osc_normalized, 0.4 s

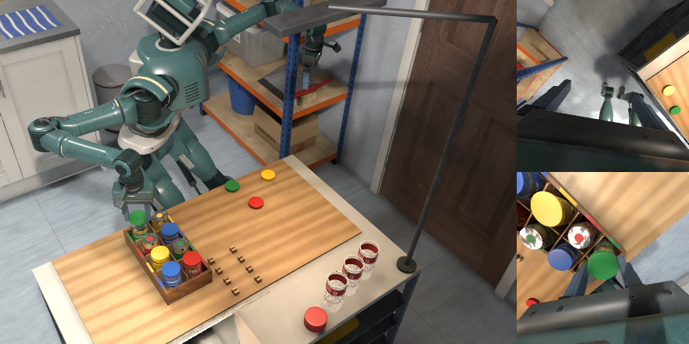R 158 -517 149, 1 0 -100, -93 -37 -1, 51. L 461 264 252, 0 0 -100, 0 -100 0, 110. Base. Camera 813 -1416 1292, -23 71 -67, 94 33 4

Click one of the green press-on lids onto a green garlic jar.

[-0.011, 0.027, -0.185, -0.001, 0.002, -0.237, 0.28, 0.000, 0.000, 0.000, 0.000, 0.000, 0.000, -1.00, 0.000, 0.000, 0.000]
